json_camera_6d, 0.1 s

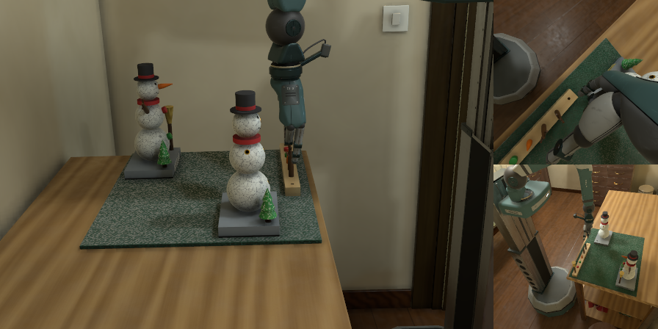R 96 -60 1304, 0 55 84, 5 84 -55, 72, tips 15 -12 123, 16 105 123, 6 44 75. Base. Camera 517, -3 -94 -34
{"arm": {"position": [0.096, -0.060, 1.304], "rotation": [0.999, -0.044, 0.025, 0.050, 0.836, -0.547], "gripper": 0.072, "thumb": [0.015, -0.012, 0.123], "index": [0.016, 0.105, 0.123], "middle": [0.006, 0.044, 0.075]}, "base": [0.000, 0.000, 0.000]}

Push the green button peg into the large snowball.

{"arm": {"position": [0.095, -0.070, 1.313], "rotation": [0.998, 0.039, -0.057, -0.064, 0.827, -0.559], "gripper": 0.068, "thumb": [0.015, -0.008, 0.124], "index": [0.015, 0.102, 0.124], "middle": [0.006, 0.043, 0.075]}, "base": [0.000, 0.000, 0.000]}
